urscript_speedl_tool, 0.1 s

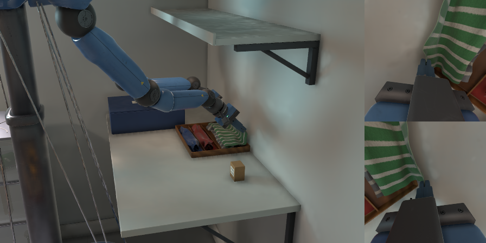R 253 611 1536, 72 68 16, 66 -73 15, 2. L 202 613 1760, 71 68 17, -67 73 -15, 3. Base. Camera 709, 0 35 94, 100 1 0

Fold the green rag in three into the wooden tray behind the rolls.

speedl(in_tool([0.000, -0.073, 0.001, 0.17, 0.02, 0.02]), a=5) # right
rq_move(255) # right
speedl(in_tool([-0.001, 0.066, 0.002, -0.15, 0.01, -0.01]), a=5) # left
rq_move(252) # left
set_base([0.000, 0.000, 0.00])
